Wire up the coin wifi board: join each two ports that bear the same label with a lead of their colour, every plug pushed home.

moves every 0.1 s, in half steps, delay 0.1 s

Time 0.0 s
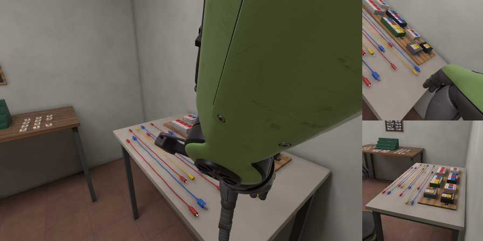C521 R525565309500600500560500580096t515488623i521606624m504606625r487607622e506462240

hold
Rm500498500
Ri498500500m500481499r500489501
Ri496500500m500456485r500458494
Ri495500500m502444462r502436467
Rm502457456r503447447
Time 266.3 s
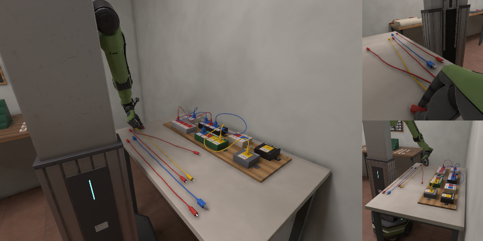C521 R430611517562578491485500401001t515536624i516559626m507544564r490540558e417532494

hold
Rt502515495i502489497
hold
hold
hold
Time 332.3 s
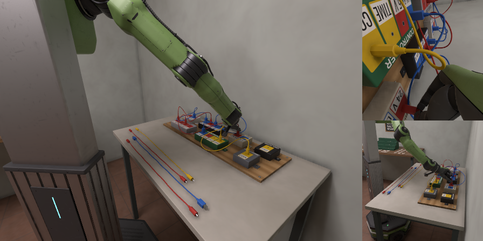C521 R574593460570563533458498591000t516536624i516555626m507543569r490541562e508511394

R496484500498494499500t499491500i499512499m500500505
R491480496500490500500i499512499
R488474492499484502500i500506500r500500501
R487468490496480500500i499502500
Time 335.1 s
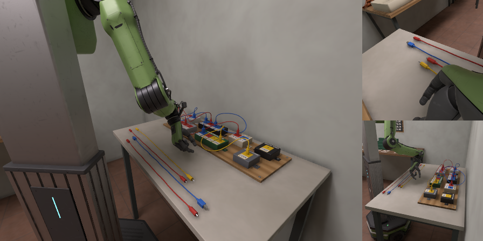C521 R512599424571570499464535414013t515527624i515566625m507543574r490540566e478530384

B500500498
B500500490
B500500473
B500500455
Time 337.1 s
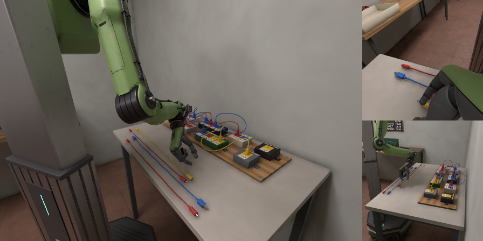C521 R508597396560575474438524425013t515527624i515566625m507543574r490540566e469532368

R499546508475500530500
R500530504482500520500
hold
R498500499499500502500
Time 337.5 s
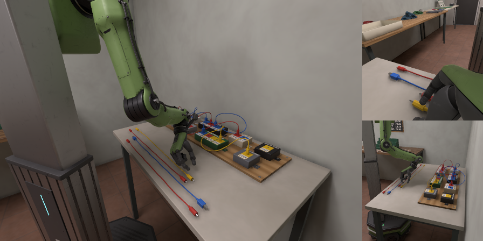C521 R508604397549579464436505424013t515527624i515566625m507543574r490540566e470535378

R498500499
hold
hold
hold
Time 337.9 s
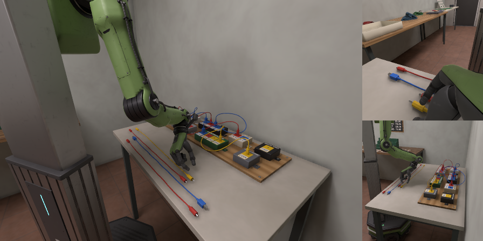C521 R508604397549580464436505424013t515527624i515566625m507543574r490540566e470535379

hold
R499498502
hold
hold
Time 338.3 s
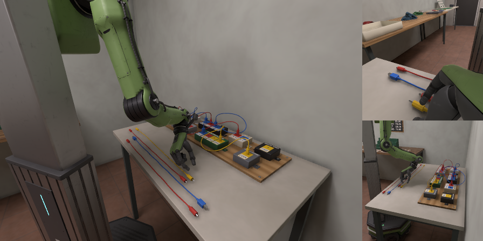C521 R508604397549580464436505424013t515527624i515566625m507543574r490540566e470535379

R500500500
hold
R497504492498502499500
R495510482495506498500
R494514475491510496500
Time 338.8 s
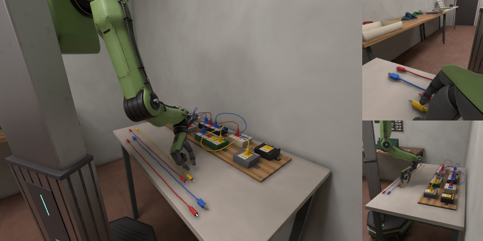C521 R507604396549579463435504424013t515527624i515566625m507543574r490540566e470535379

R495518473489512495500
R496522480490512498500
R497522492492510499500
R497518501496508500500
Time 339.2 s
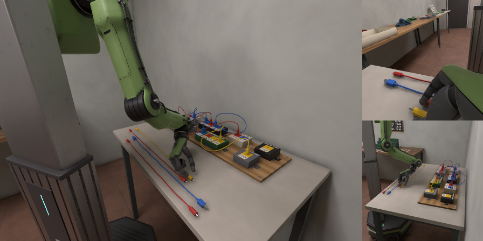C521 R507608391547575454429501429013t515527624i515566625m507543574r490540566e470536381

R499514502
R498512499
R500508500
R499504502
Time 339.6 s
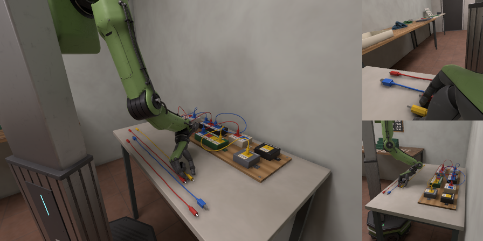C521 R506611391546574451427500432013t515527624i516566625m507543574r490540566e471536385

hold
hold
hold
Rt499505499i500496499m500500499
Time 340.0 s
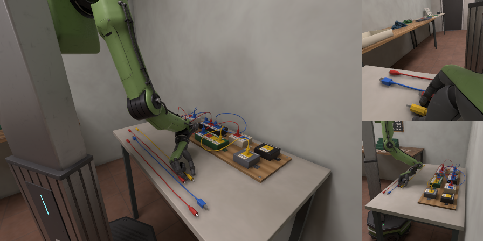C521 R506611391546574451427500432012t516528624i516566625m507543574r490540566e471536385

Rt500511497i501489497m500500497r500500497
Rt500517495i502485495
Ri502487496m500500497r500500497
Rt500507498i501494498m500500497r500500497
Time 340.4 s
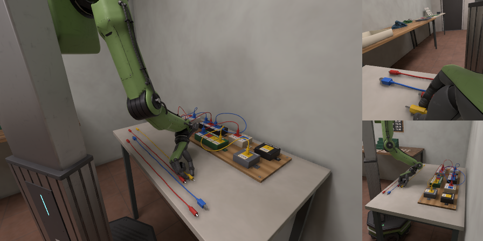C521 R506611391546574451427500432002t516535622i516559623m507543572r490540564e471536385

Rt500501500i500499500m500500497
Rm500500497r500500497
Rt500501500i500499500m500500497r500501497
Rt500502500i500498500m500500497
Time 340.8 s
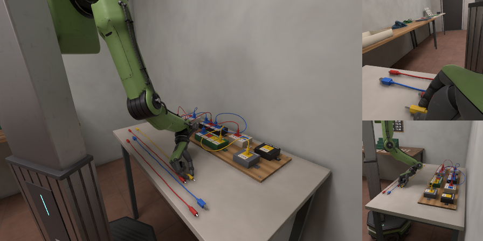C521 R506611391546574451427500432002t516534623i516560624m507543568r490540560e471536385

Rm500500497r500501498
Rt500503500i500497500r500501498
Ri500496499m500501498
Rt500504499r500501499
Rt500506498i501494498r500498500
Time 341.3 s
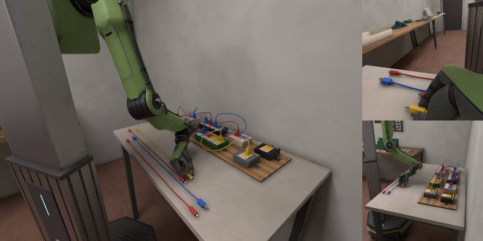C521 R506611391546574451427500432002t516534623i516559624m507544564r490542557e471536385

hold
hold
Rt500505499r500498501
hold
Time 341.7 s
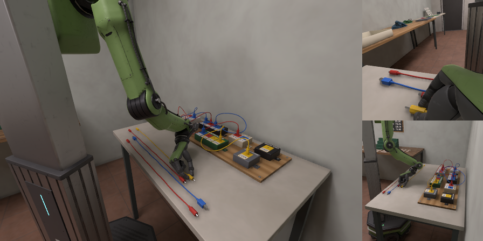C521 R506611391546574451427500432002t516535623i516559624m507545564r490540557e471536385

hold
hold
hold
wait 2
R500498500t500503499i501496499
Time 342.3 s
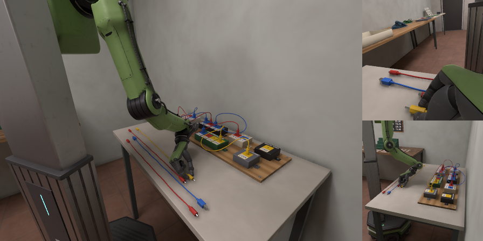C521 R506611391546574451427500432002t516535623i516559624m507545564r490539558e471536385

Rt500501500i500499500
R500498500t500499500i500501500
R500498500t500498500i499502500
Rt500496500i500504500
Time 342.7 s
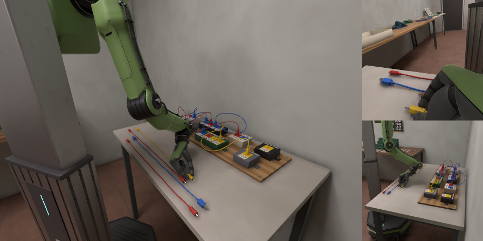C521 R506611391546574451427500432004t516534624i516560624m507545564r490539558e470536385

Rt500493500i500506500m500500501r500500501
R500502500t500492501i500507501m500501504r500501504
Rm500499506r500500505
R500502500i499504501m499500506r500501505
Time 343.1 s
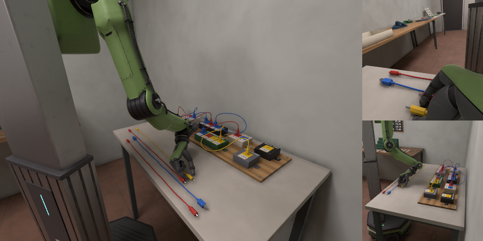C521 R506611391546574451427500432015t516526624i516567625m507545567r490539561e471536385

R500502500t499497500m499499505r500501504
Rm500500502r500501503
Rt499497500i500502500m500500502
Rm500500502
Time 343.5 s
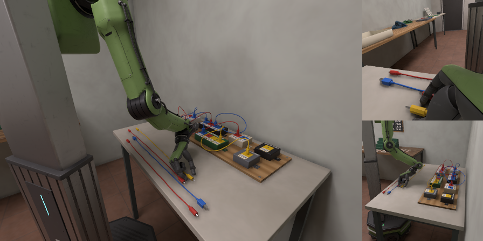C521 R506611391546574451427500432017t516525624i515569625m506544571r490540565e471536385

Rt498497500i499502500
Rm500500502
Rt498498500
Rt499503500i500496500
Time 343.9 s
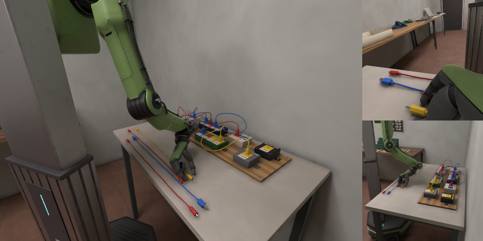C521 R506611391546574451427500432019t516523624i515570625m506544574r490540566e471536385

Ri500495500
Rt500504500
Rt499504500i500494500
Rt499504500i500495500
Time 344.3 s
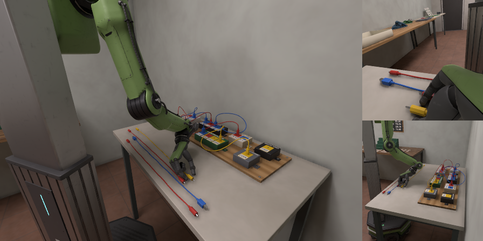C521 R506611391546574451427500432014t516526624i515567626m506544574r490540566e471536385

Ri500494500
Rt499504500i500493500
Rt499504500i500493500
Rt500504500i501493499
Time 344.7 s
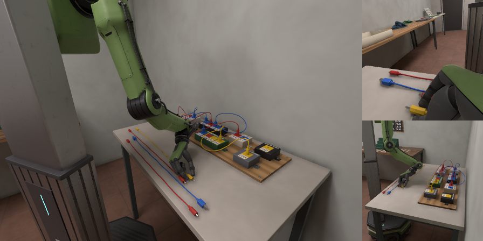C521 R506611391546574451427500432008t516530624i515561626m506544574r490540566e471536385

Rt499504500i501492499
Rt499500500i501496500
Rt499506498i501491497m500500499
Rt500513496i502486494m500500497r500500497
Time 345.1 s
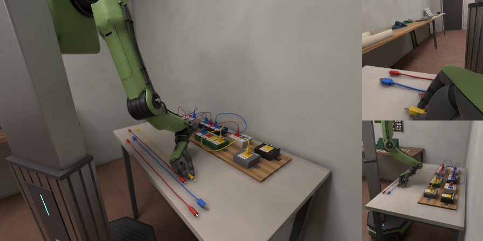C521 R506611391546574451427500432004t516532625i516557627m506544574r490540566e471536385

Rt501518494i503482492
Ri503484493m500500497r500500497
R500502500m500500497r500500497
Ri503484493m500500497
Rm500500497r500500497
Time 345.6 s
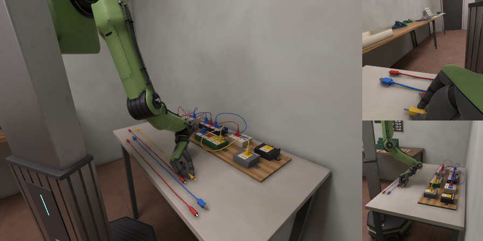C521 R506611391546574451427500432002t516532624i516555625m506544570r490540562e471536385

hold
Ri503484494m500500497r500501497
hold
hold
Rm500500497r500501498
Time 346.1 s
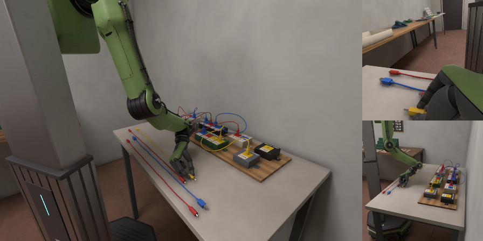C521 R506611391546574451427500432002t516532624i517555626m506544566r490541558e471536385

hold
Rm500501498r500499500
hold
Rr500498501
Rr500498501
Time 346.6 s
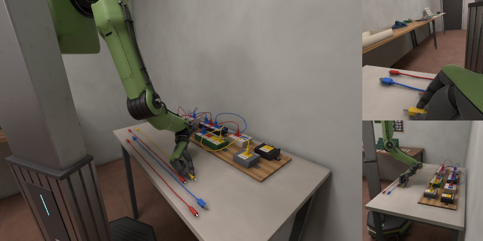C521 R506611391546574451427500432003t516532624i518555626m506545563r490538558e471536385

hold
Rr500498501
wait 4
R500492500
R498482499500500496500
R497468497511502481500
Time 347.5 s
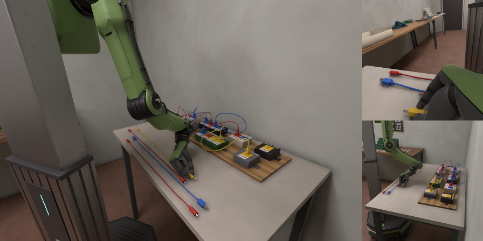C521 R506610391546574451427500432002t514533624i518555626m506545563r490537558e470536385

R495458496524504462500
R496448498535510452500
R498444505541514448500
R504448520547518449500
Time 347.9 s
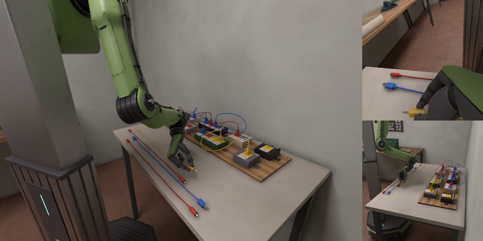C521 R506600391564567462429533438002t513533624i518555626m506545563r490537558e467534371

R513456534552520453500
R522462547557522458500
R528466559561522462500
R534468570563522467500
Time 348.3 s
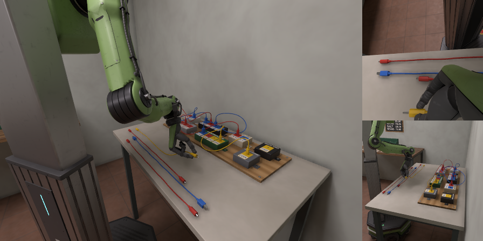C521 R511590402581554477442578476002t513533624i518555626m506545563r490537558e469527356

R537470578565524473500
R542468587568524476500
R546466591568524480500
R547462596570522486500
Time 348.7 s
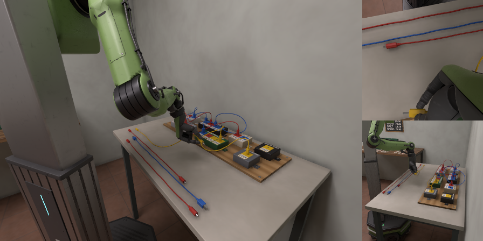C521 R520583420587548487457586527002t513533624i518555626m506545563r490537558e476523354

R546460598571522493500
R548462597572520497500
R550468593573520504500
R552482588571520513500
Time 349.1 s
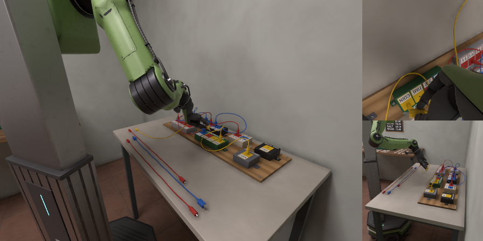C521 R528576438587549497466565567002t513533624i518555626m506545563r490537558e483520356

R552500579569518518500
R548526559564516524500
R540548538557514528500
R526564516545512527500
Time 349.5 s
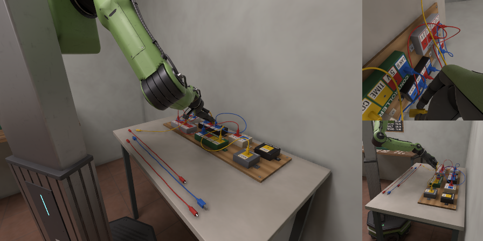C521 R539580455578561514471515594002t513533624i518555626m506545563r490537558e489520360

R513566501534510522500
R504544495518504513500
hold
hold
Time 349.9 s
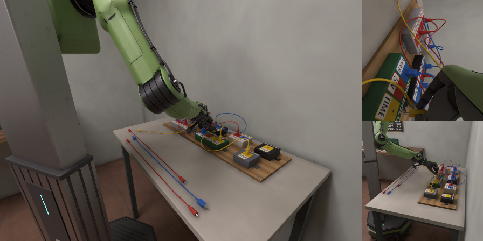C521 R540589455572566521474497597002t513533624i518555626m506545563r490537558e487523363

R498502499
R500502500502500501500
R501504498507498503500
R502504495514496504500
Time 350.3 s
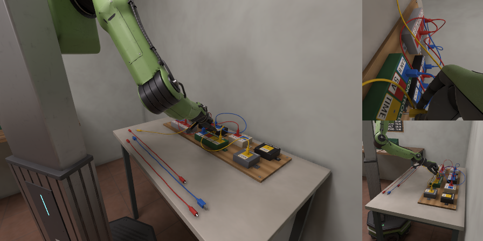C521 R540589455571566522474496596002t513533624i518555626m506545563r490537558e487523363

R501508492515494505500
R500508491517494506500
R499510493515496505500
R499512493512496503500
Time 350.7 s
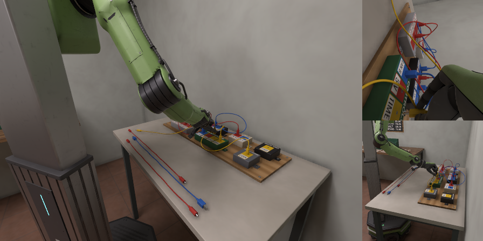C521 R540591454567566534470482594002t513533624i518555626m506545563r490537558e487522362

R499508497508498501500
hold
R499500502500500500500
hold
hold
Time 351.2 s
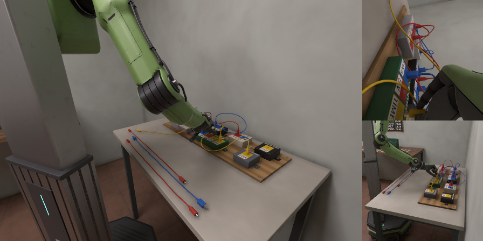C521 R540592453567565536470479593002t513533624i518555626m506545563r490537558e486523363

R500498500
hold
R500502500
R500504500
R500506500
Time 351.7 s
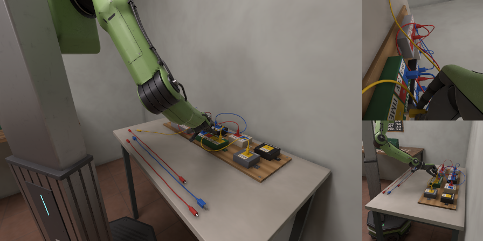C521 R540593453567565536470479593002t513533624i518555626m506545563r490537558e486523363

R500508500500502500500
R500510500
R497510501
R498510499
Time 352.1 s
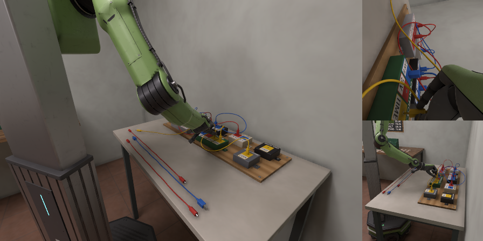C521 R540594453567565536471479593002t513533624i518555626m506545563r490537558e485524364

R501508498
R502508496
R502508496500502500500
R502508496
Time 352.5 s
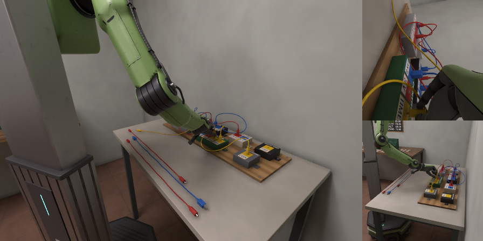C521 R540596453567565536471479593002t512534624i518555626m506545563r490537558e484525365

hold
hold
R501502498t504514495i501485494
R500500500499500502500t502506499i501493498
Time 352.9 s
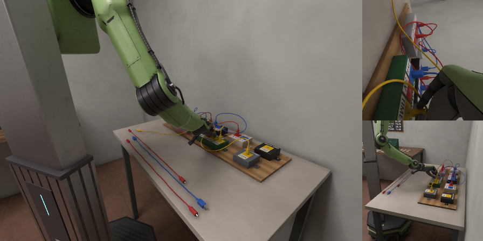C521 R540596453567565536471479593002t512534624i518555626m506545563r490537558e484525365

Rt500499500i500501500
R500500500498500499500t500498500i501502500
R502496501493500497500t500497500i500503500
R503490503485500493500t500496500i500503500
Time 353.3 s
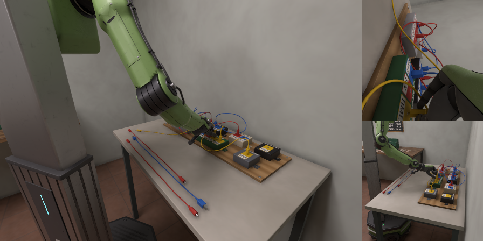C521 R540596453567565535471479594004t512532624i518557626m506545563r490537558e484525365

R502486505483500490500t501494500i498510499m500499504r500501503
R502484505483500490500t502497500m500500506r500501504
R501484503484500493500t503499500i498506499m500500506r500502506
R499484502484500493500m500500503
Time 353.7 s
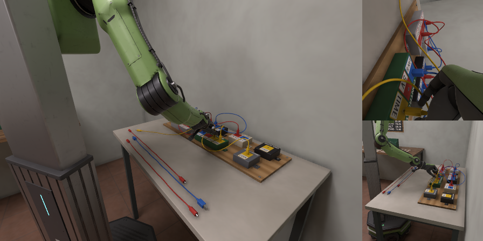C521 R541593454571564528471492595013t512527624i517565625m506544566r490538561e485524364

R498490499489500495500m500500502r500502503
R500496500m500500502r500501502
hold
Rm500500502
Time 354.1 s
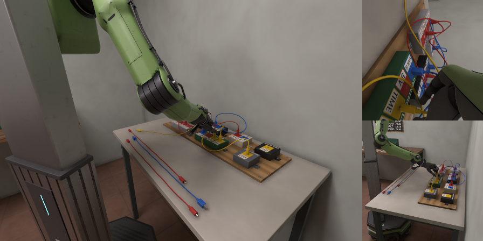C521 R541591453574564523471500596013t515527624i516567625m507544570r490540565e486523363

Rm500500502
Rt500502500i499498500m500499503
R497502501t500503501i499497501
R497504501
R497504501t500504500i500495500
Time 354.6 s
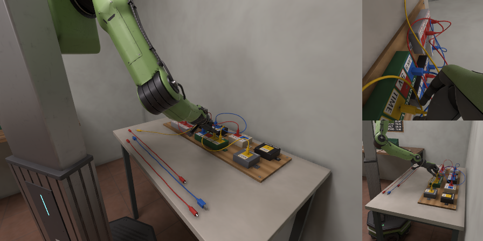C521 R541591454574564523471500596010t515529624i515565626m507543574r490540566e486523363

Rt500505500i501493500
Rt500505500i501493500
Rt500504500i501494500
Rt500505500i501493500
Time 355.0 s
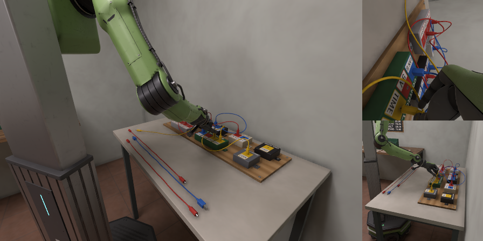C521 R540592454574564523471500596002t515534625i516558626m507543574r490540566e485524363

Rt500505500i501493500
Rt500502500i500496499
Rt501508498i501490497m500500499r500500499
Rt501510497i502489497m500500497r500500497
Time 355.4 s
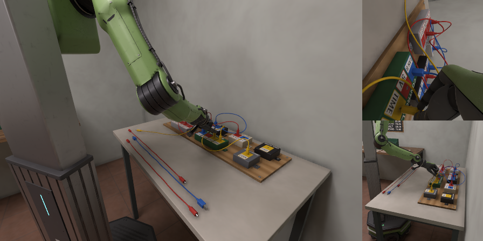C521 R540592454574564523471500596000t515536625i516555626m507543574r490540566e485523363

R501502498
R502506496m500500497r500500497
R502510495t501510497i501490497m500500497r500500497
R501512492m500500497
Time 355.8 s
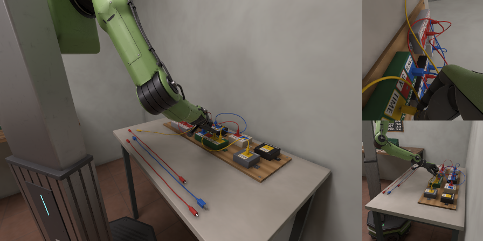C521 R540592454574563523470499596000t514537625i516553626m507543570r490540562e485524363

R502516490m500500497r500501498
R503518488
R501520487
R504522486
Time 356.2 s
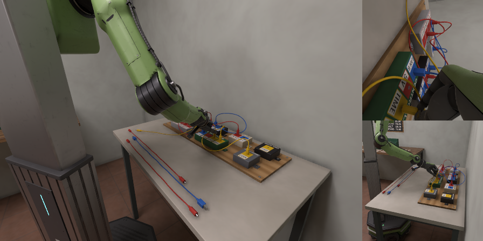C521 R540593453574563524470499595000t514537625i516554626m507543567r490541560e485524364

R507522485m500500501
R506524483r500500501
R506528481
hold
